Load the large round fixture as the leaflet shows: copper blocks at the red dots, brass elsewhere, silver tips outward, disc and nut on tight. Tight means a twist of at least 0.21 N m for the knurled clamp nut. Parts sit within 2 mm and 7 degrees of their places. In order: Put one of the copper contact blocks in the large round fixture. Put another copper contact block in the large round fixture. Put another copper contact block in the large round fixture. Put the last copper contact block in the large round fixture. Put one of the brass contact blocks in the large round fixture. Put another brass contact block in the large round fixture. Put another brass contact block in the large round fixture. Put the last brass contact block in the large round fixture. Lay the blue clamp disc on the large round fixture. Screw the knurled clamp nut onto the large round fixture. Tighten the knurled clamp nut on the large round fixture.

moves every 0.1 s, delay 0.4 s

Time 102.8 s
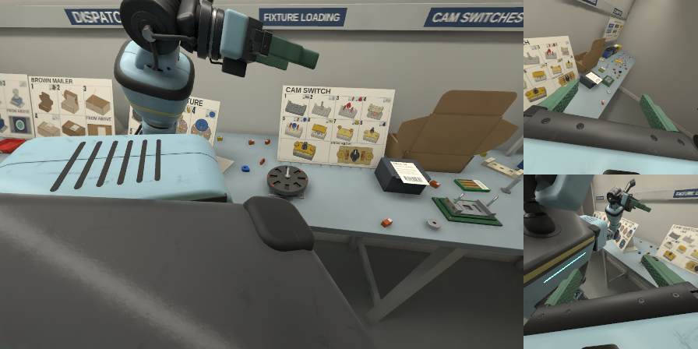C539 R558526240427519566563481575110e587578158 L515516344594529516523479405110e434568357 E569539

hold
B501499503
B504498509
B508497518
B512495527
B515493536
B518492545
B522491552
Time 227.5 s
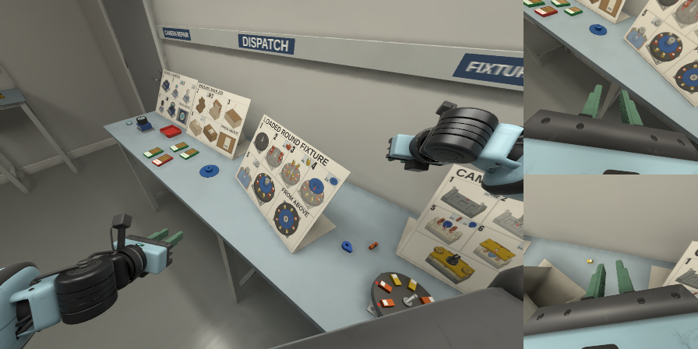C540 R593576359522568570595500470020e640549265 L438617325517556581598500480032e365568246 E488540

hold
hold
hold
hold
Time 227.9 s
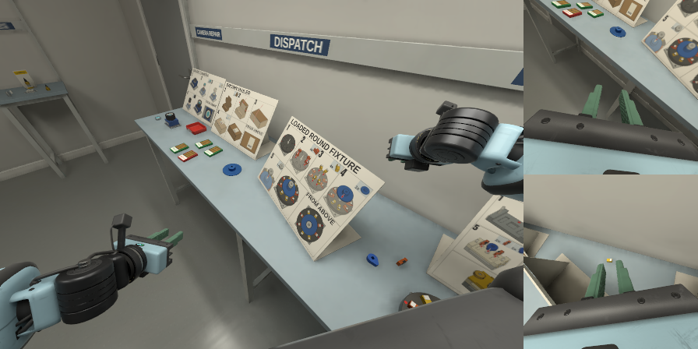C540 R593576359522568570595500469020e638549269 L438617325517556581598500480032e364568244 E488540

R503510509496501501534
R506521518492502502500
R505531523489503503500
R504536525488505504500
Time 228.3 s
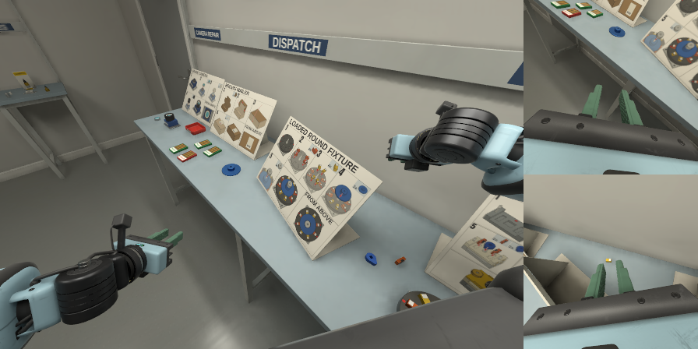C540 R593576359522568570595501470020e638550269 L438616325516556581598500480032e363568244 E488540

R502539524488506505500
R500539523489507504500
R499539523491506503500
R498538524493506503500
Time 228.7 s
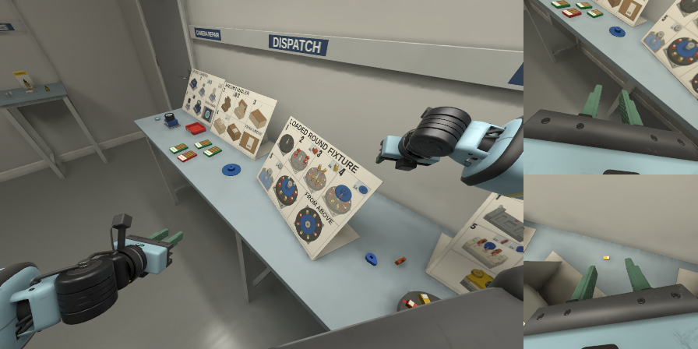C540 R595586367522577560594500466054e635552275 L438616325516556581598500480032e363568244 E488540

R497538526495505503500
R496537527497504502500
R496538523498504501500e477512520
R496539517499503500500
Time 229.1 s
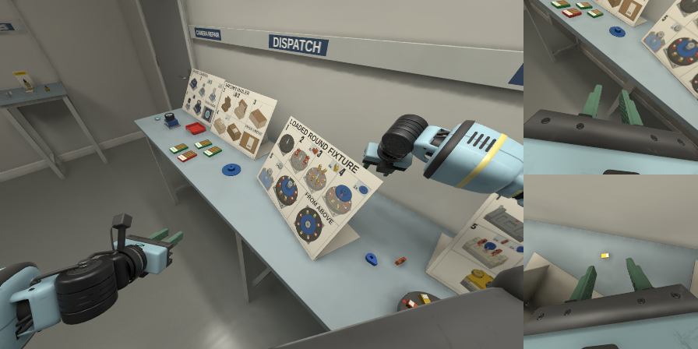C540 R595603378521587544590500457054e627558287 L438616325516556581598500480032e363568244 E488540

R497533510
R499526504500501500500
R500514500
R500504500501500500500
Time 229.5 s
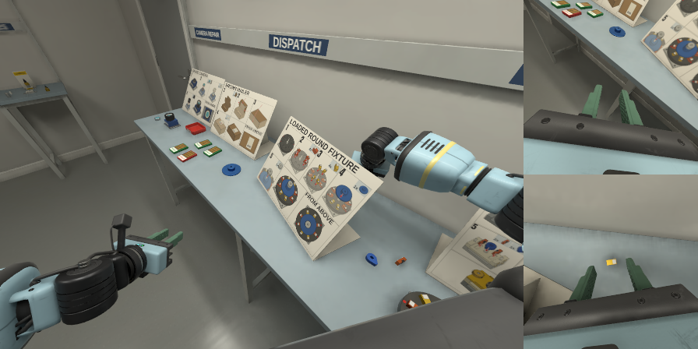C540 R594620388521590538587500451054e616564297 L438616325516556581598500480032e363568244 E488540

hold
hold
hold
hold
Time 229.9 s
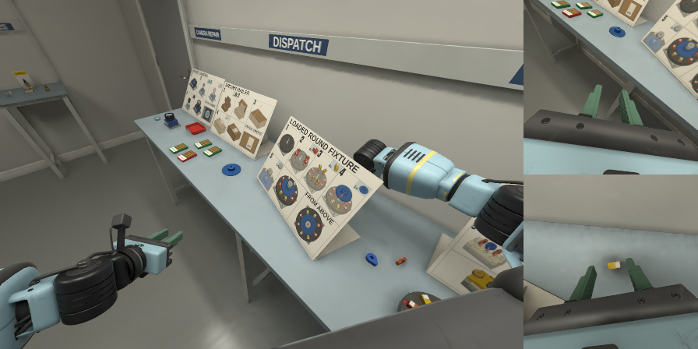C540 R593630390522590537587500450054e611568300 L438616325516556581598500480032e363568244 E488540

hold
R501500499
hold
R500500500
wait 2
R501502501500502500485
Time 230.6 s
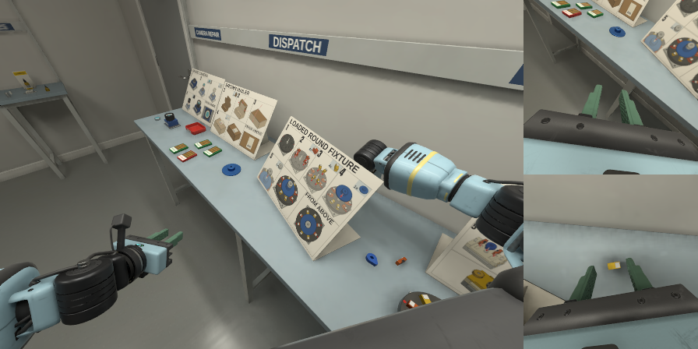C540 R594630390522590538587500450054e612568299 L438616325516556581598500480032e363568244 E488540

R503506502500503500500
R503514502500502500500
R502519501500501500500
R501517500
R500511500
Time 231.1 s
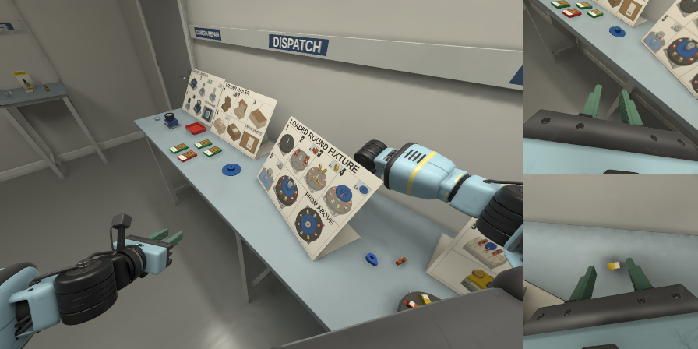C540 R594630390522590538586500449049e612568299 L438616325516556581598500480032e363568244 E488540

R500506500
hold
hold
R500499500500500500461
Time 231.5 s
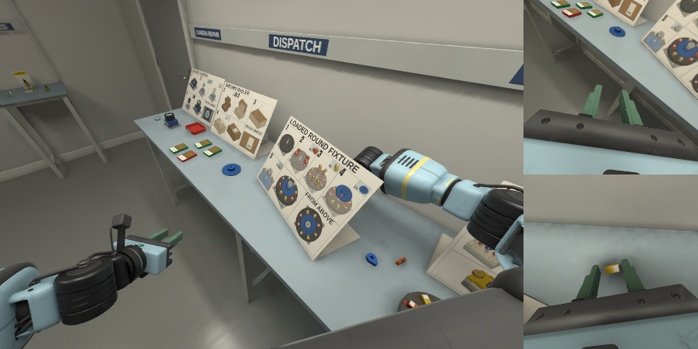C540 R595637391523590537585500447039e610571300 L438616325516556581598500480032e363568244 E488540

hold
hold
hold
hold
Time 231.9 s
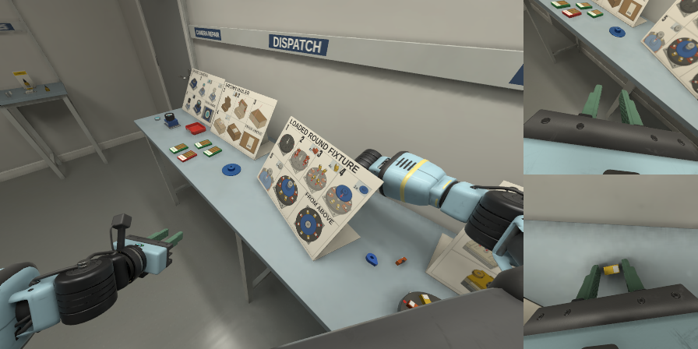C540 R595638391523590537585500447039e609572300 L438616325516556581598500480032e363568244 E488540

hold
R500493500
R500485500
R499476499500498500500
R498469496501496500500
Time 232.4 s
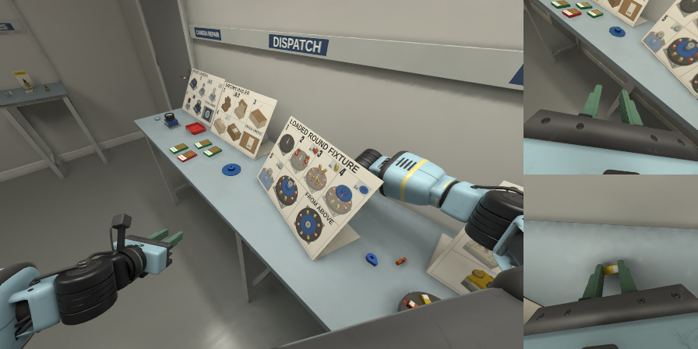C540 R595638391523590537585500447025e609572300 L438616325516556581598500480032e363568244 E488540

R496460492501494499500
R495455489501494499500
R494453487502494499500
R494454485501494499500
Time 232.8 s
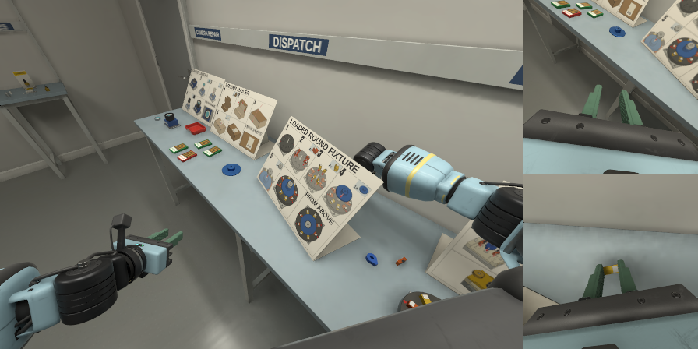C540 R594630390522590538586500449025e611570299 L438616325516556581598500480032e363568244 E488540

R494454485501495500500e513481490
R493454484502495500500e511481491
R491455482502495499500
R489459482501496499500
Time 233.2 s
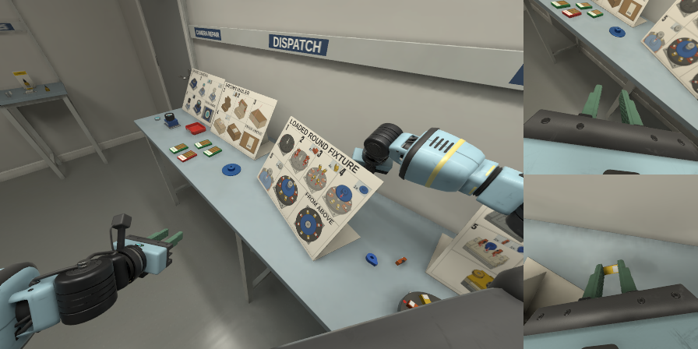C540 R592610385520588543590500457025e618563295 L438616325516556581598500480032e363568244 E488540

R488467484501497499500
R489476487501498500500
R493488493
hold
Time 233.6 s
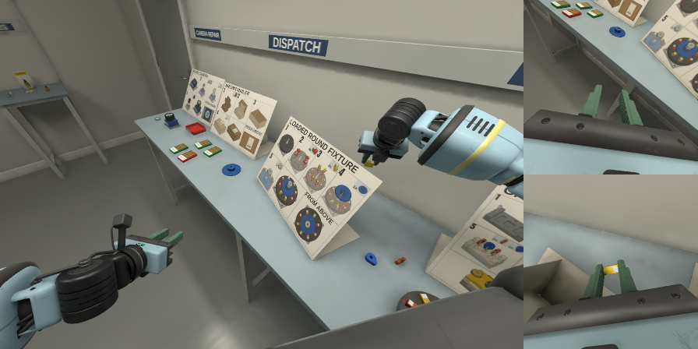C540 R588591378518587547593500464025e624555291 L438617326516556581598500480032e363568245 E488540

hold
hold
B500500499
B500501495
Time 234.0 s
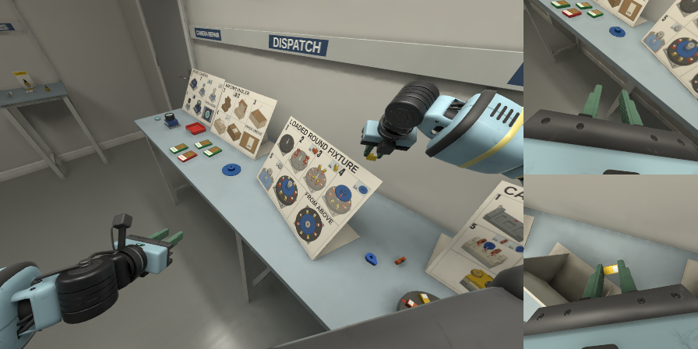C540 R584582373517586548594500467025e625552290 L438617326516556581598500480032e363568245 E488540

B499502487
B499504478
B499506468
B499508460
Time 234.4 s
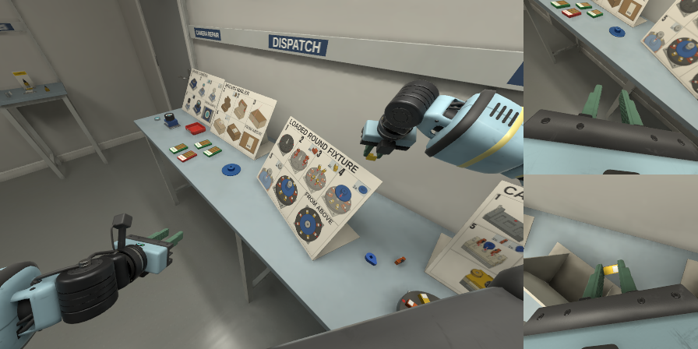C540 R584582373516586548594500467025e625552290 L438617326516556581598500480032e363568244 E488540

B499510452
B499511445
B499512438
B499513433
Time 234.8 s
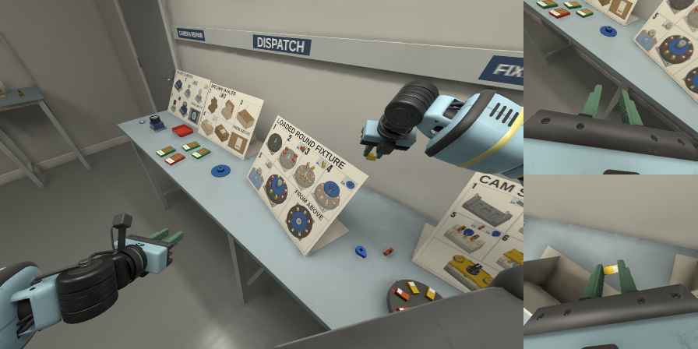C540 R584582373516586548594500467025e624552292 L438617326516556581598500480032e363568243 E488540

B499514428
B499515425
B499515422
B499515420
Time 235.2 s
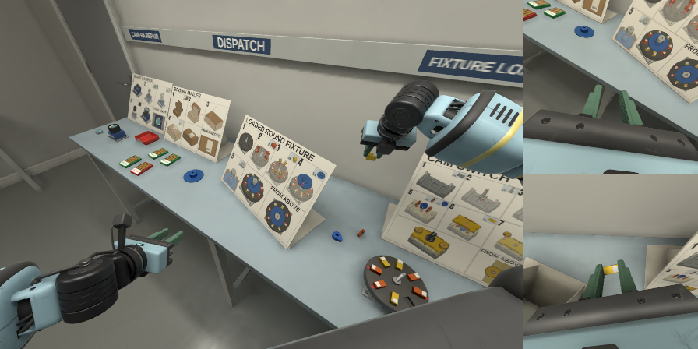C540 R584582373516586548594500467025e623552294 L438617326516556581598500480032e363568241 E488540

B499516420
B499516422
B500515423
R500500500500500499500 B500514426
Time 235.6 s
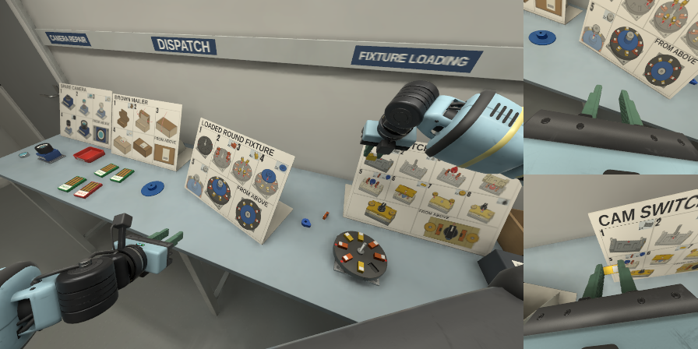C540 R584582373516586548594500467025e623552294 L438617326516556581598500480032e364568241 E488540

B499513430
B499512435
B499511441
B499510448
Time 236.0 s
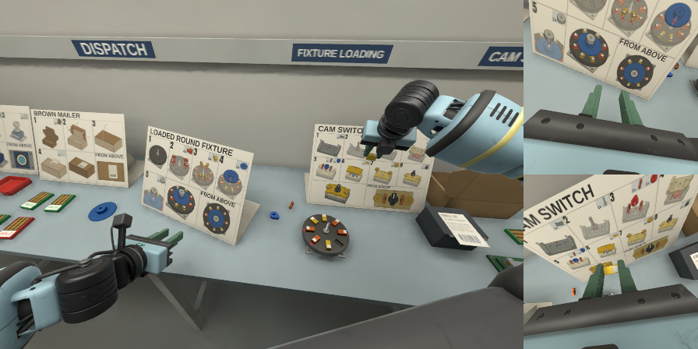C540 R585582373517586548594500467025e623552294 L438617326516556581598500480032e364568241 E488540

B499509456
B499507464
B499506472
B499504481
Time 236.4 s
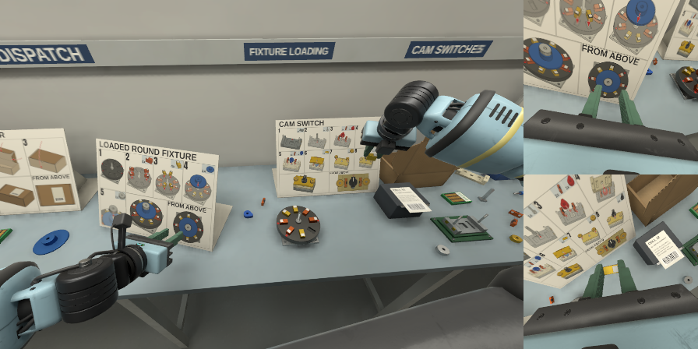C540 R585582373517586548594500467025e624552293 L438617326516556581598500480032e363568242 E488540

B500502491
hold
hold
hold
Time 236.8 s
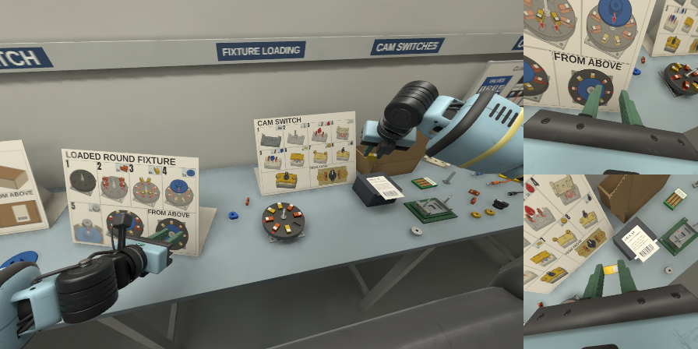C540 R585582373517586548594500467025e624552291 L438617326516556581598500480032e363568244 E488540

hold
R498501499
R489508495499501500500
R478515490498502501500
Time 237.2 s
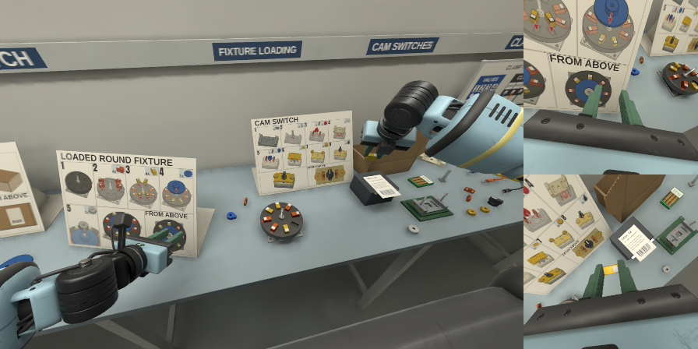C540 R585583373517586548594500467025e625552290 L438617326516556581598500480032e363568244 E488540

R470521487498503501500
R466524485498504501500
R464525484497504501500
R463524485497505501500
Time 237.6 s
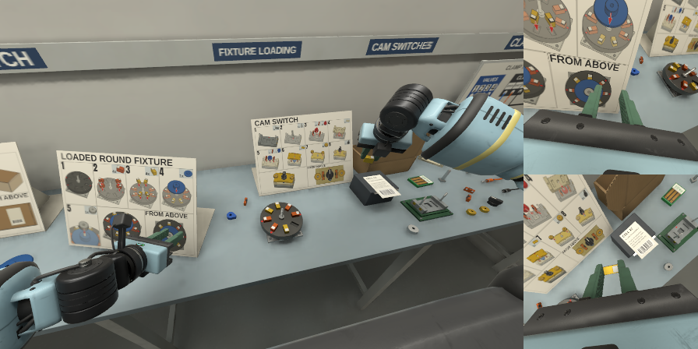C540 R581585372517587547594500466025e624553291 L438617326516556581598500480032e363568245 E488540

R463524485498505500500
R464524484499505500500
R464524484499505501500
R463524484499505501500
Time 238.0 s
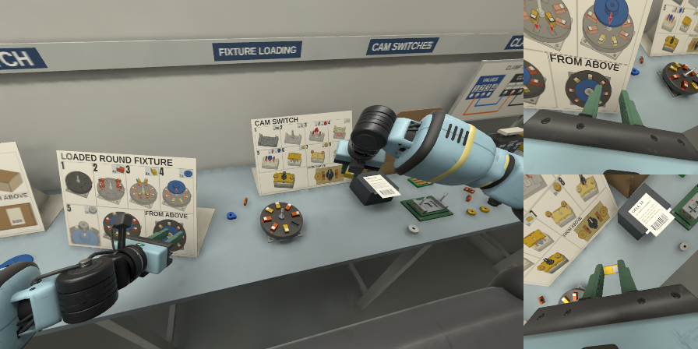C540 R566595365518589543592500460025e618557296 L438617326516556581598500480032e363568245 E488540

R464525484499505500500e473513514
R465525483500505500500
R466526482500505501500
R467526482500504501500
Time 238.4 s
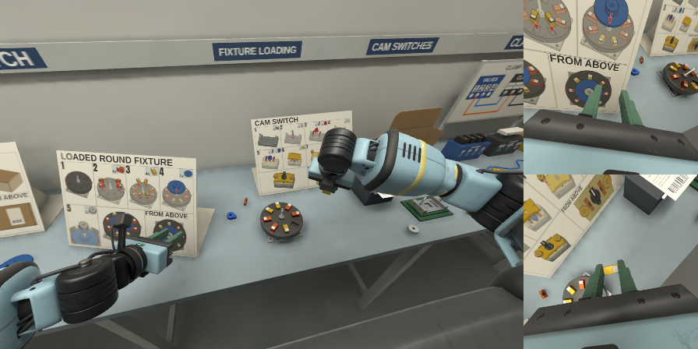C540 R549606359521590539588500453025e609564303 L438617326516556581598500480032e363568245 E488540

R474521485500503500500
R481516489500502500500
R490509493
R497503498
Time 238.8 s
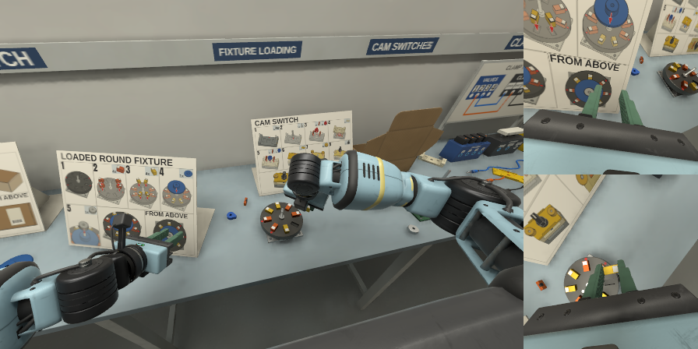C540 R534618351523590537584500446025e596571309 L438617326516556581598500480032e364568245 E488540

hold
hold
hold
hold
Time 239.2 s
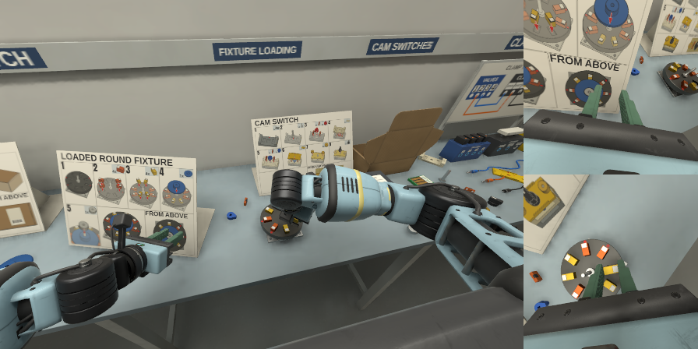C540 R527624347525590536583500444025e589576310 L438617326516556581598500480032e364568245 E488540

hold
hold
R499500501
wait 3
R501505499
R502511498
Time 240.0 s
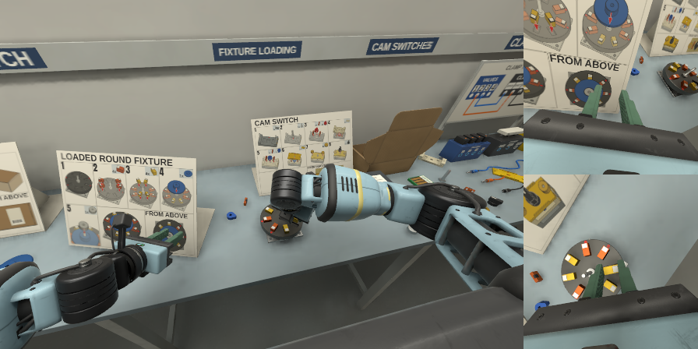C540 R527624348524590536583500444025e588576310 L438617326516556581598500480032e363568245 E488540

R502511498
R501508499
R500506500
R500505500
R500505500
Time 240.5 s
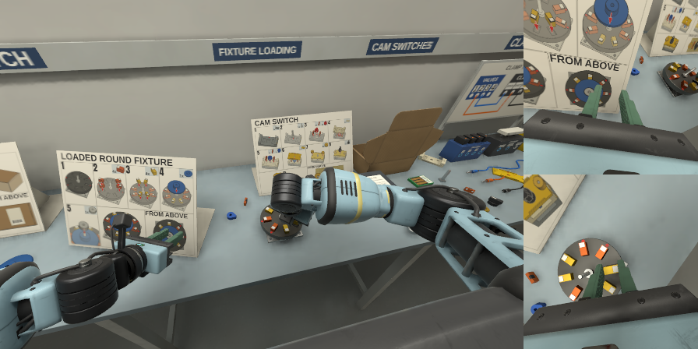C540 R527627347524590536583500444025e589577310 L438617326516556581598500480032e363568245 E488540

R500505500
R500503500
hold
hold
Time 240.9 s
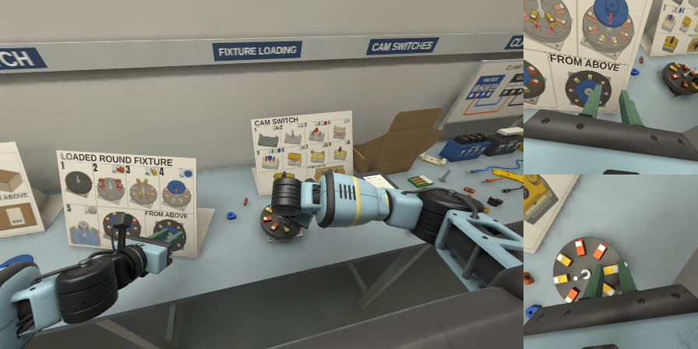C540 R527629347524590537583500444025e589578309 L438617326516556581598500480032e363568245 E488540

R500500500501500500510
R500500500501500500507
R500500500500500500500
R500500500
hold
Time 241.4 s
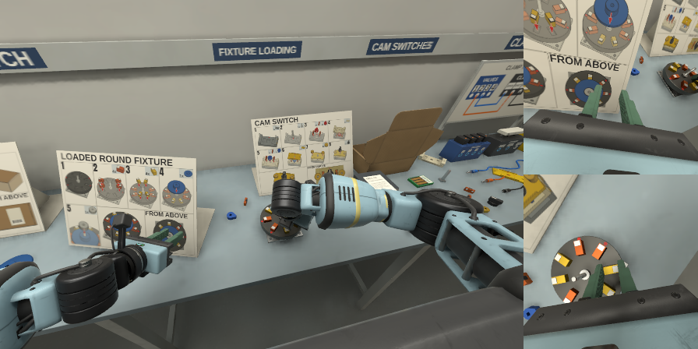C540 R527631347524590536583500444025e589579309 L438617326516556581598500480032e363568245 E488540

hold
R500493500 L485503498500498500532
R501486500500499500500 L470506495501495500500
R508480500501496499500 L458508493501492499500
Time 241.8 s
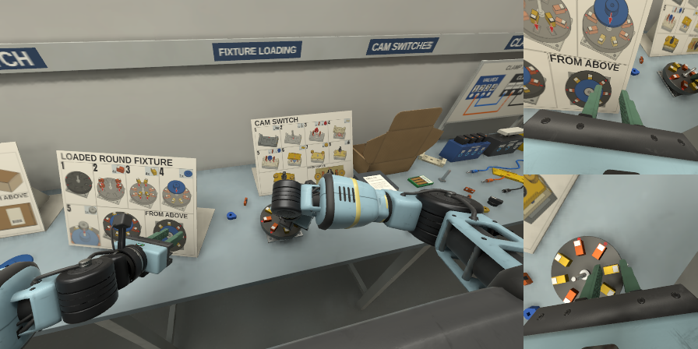C540 R527631347524590537583500444032e589579309 L438617326516556581598500480032e363568245 E488540

R518478500503493498500 L453509493501490499500
R529478501506490497500 L450509494501488500500
R537480502508488496500 L450509494500486500500
R541484502509488496500 L449508494500485500500
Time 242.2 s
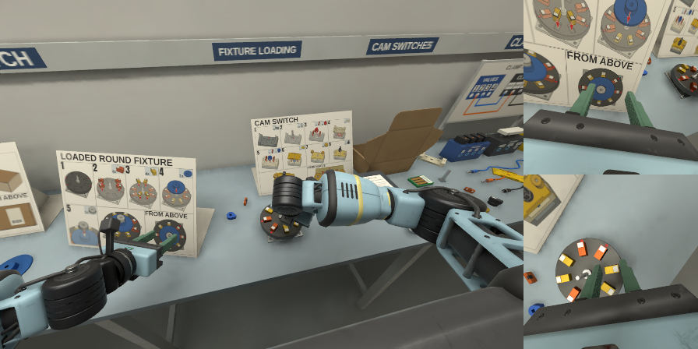C540 R528627347524590538584500446032e589578309 L429618324512555583599500485061e361567240 E488540

R541489503509489496500 L448508495500485500500
R541491504510489496500 L448508496500485500500
R540491503510489497500 L448507497500484500500
R534492502509492498500 L448506497499484500500
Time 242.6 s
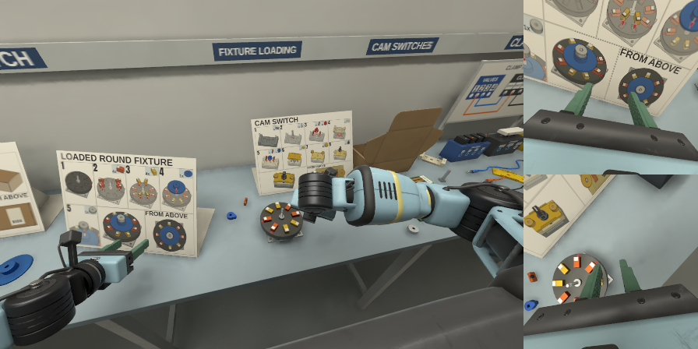C540 R541617348522584550591501460032e602571305 L406622321497554584600500504064e357565227 E488540

R525494501507494498500 L448505498499484500500
R513497501 L447505499500484500500e499495498
R504499501501499500500 L447506499500484500500
L448505499499484500500
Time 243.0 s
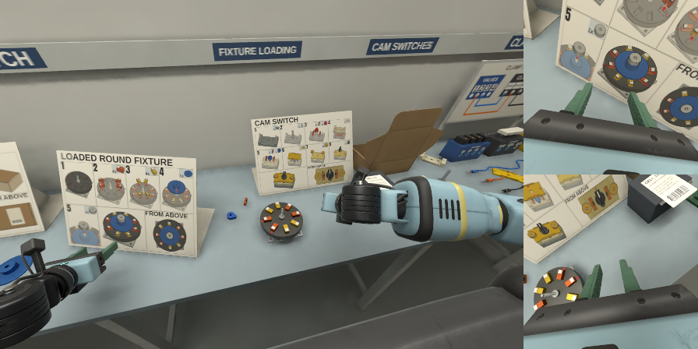C540 R559613349517574565597500475032e621565291 L383626319477555581596500528064e356563219 E488540

L448504498499484500500
L448504498500485500500
L449505497500486500500
L449504497500487500500
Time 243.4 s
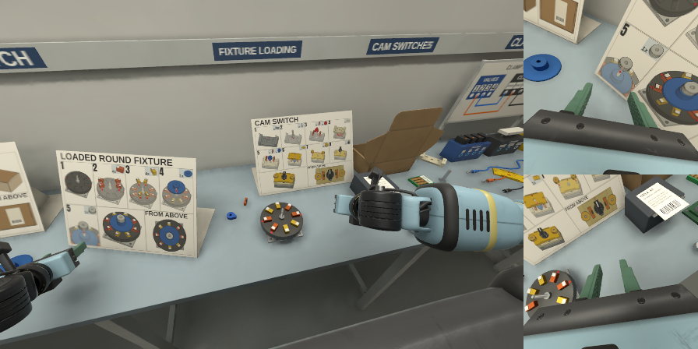C540 R565612349515571569598500479032e628562284 L360627318458555573587500550064e355561217 E488540

L450504498500488501500
L459504498500491501500
L471503498500494500500
L485501499500497500500
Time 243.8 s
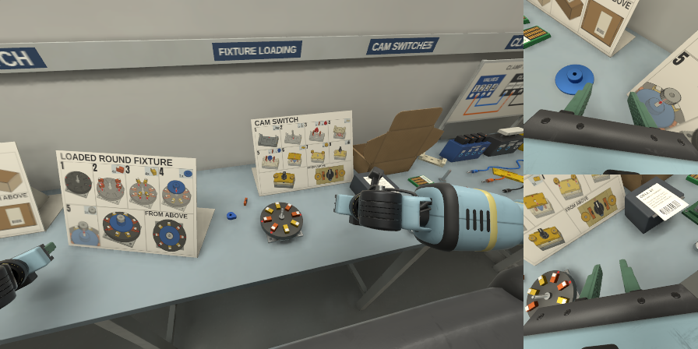C540 R564611349515571569598500479032e628562284 L337629317443555561573500568064e355561217 E488540

L495501500
hold
hold
L493503496500499501484
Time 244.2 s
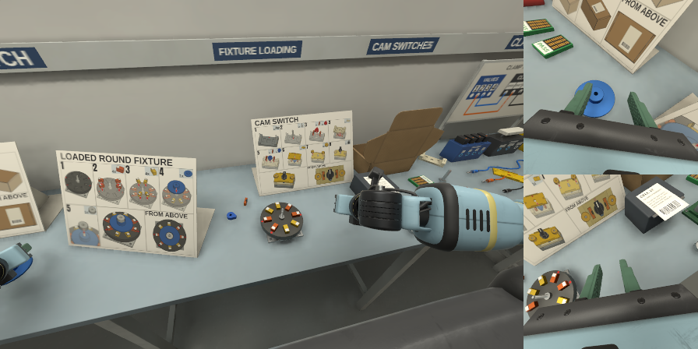C540 R564611349515571569598500479032e628562284 L321631316436555554564500577064e356562220 E488540

L486508493499499501500
L486515493
L491520495e502504506
L496517498
L499511500
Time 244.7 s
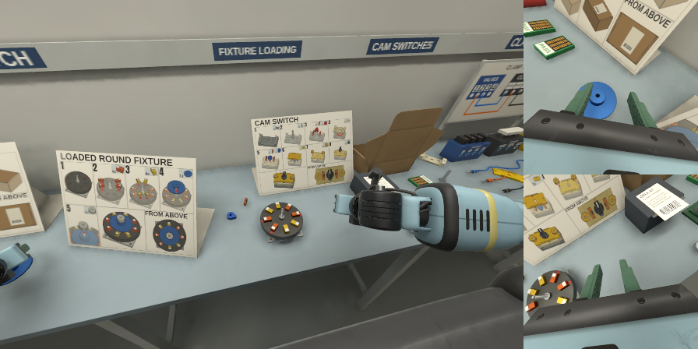C540 R564612349515571569598500479032e628562284 L319631315435554553564500577056e356563220 E488540

L500508499
hold
hold
L501500500500500500460
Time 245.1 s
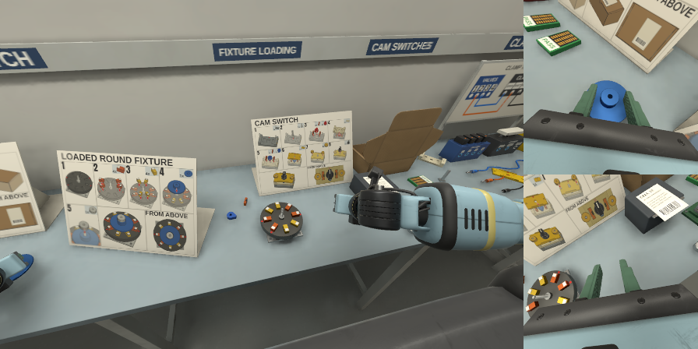C540 R564612349515571569598500479032e628562285 L314638314435554553564501577048e356565222 E488540

L501500500500500500460
L500500500500500500460
L499500500500500500465
hold
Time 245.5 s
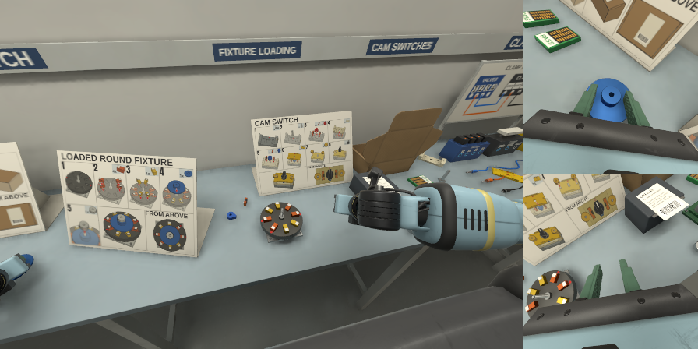C540 R564612349515571569598500479032e628563285 L314640313435554553564501577048e356566223 E488540

hold
hold
hold
hold
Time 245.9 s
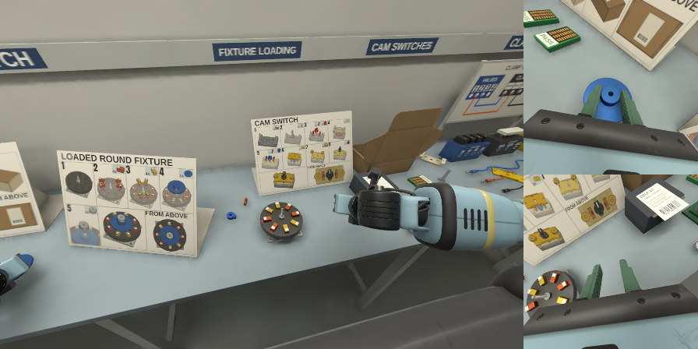C540 R564612349515571569598500479032e628563284 L314640313435555553564501577033e356566223 E488540

L500493500
L502485501
L509477502501504501500
L519472504501510502500
L531470507502513502500
L540470509502515501500
L545473510500516500500
